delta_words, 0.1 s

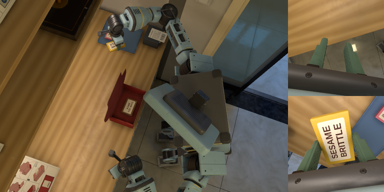R -69 1374 815, -1 100 0, -44 -1 90, 59. L -49 1331 96, -38 93 -1, 75 31 59, 33. Base. Camera 1591, 7 94 34, 100 -7 0

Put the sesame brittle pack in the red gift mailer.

R right 37 up 30 near 46 ccw 6 tipright 1 close 8 L right 0 B500500500
